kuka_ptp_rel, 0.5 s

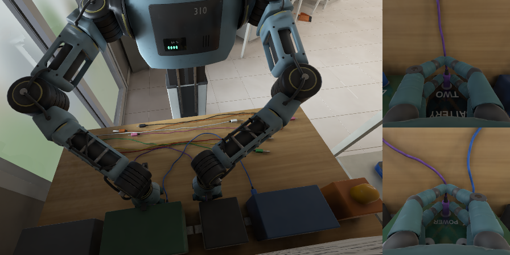R joints 68 40 -96 89 73 -70 -38, 476 -186 43, 0 0 -100, -1 100 0, 0, tips 19 -5 129, 19 5 130, -19 11 131, -19 -13 131. L joints 69 9 -96 70 73 -74 -26, 475 0 48, 0 0 -100, 1 100 0, 0, tips 19 2 131, 19 -7 132, -19 -11 131, -19 13 131. Torso joints 796. Base. Camera 642 -50 674, -59 5 -81, 13 99 -4

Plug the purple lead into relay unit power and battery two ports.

R: PTP_REL {A1 2.86, A2 6.27, A3 -0.25, A4 12.49, A5 -0.34, A6 -3.29, A7 5.59}
R: GRIP(39.3)
R: SET_thumb({thumb_x 0.0, thumb_y -31.1, thumb_z 8.0})
R: SET_index({index_x 0.0, index_y 40.1, index_z 12.5})
R: SET_middle({middle_x 0.0, middle_y 39.7, middle_z 12.8})
R: SET_ring({ring_x 0.0, ring_y -37.8, ring_z 11.8})
L: PTP_REL {A1 3.62, A2 6.19, A3 -0.76, A4 15.93, A5 0.46, A6 -3.26, A7 9.08}
L: GRIP(39.0)
L: SET_thumb({thumb_x 0.0, thumb_y 34.1, thumb_z 7.9})
L: SET_index({index_x 0.0, index_y -42.2, index_z 14.4})
L: SET_middle({middle_x 0.0, middle_y -38.4, middle_z 12.8})
L: SET_ring({ring_x 0.0, ring_y 37.0, ring_z 12.9})
SET_base({forward -0.3, left 0.0, turn_left -0.01})
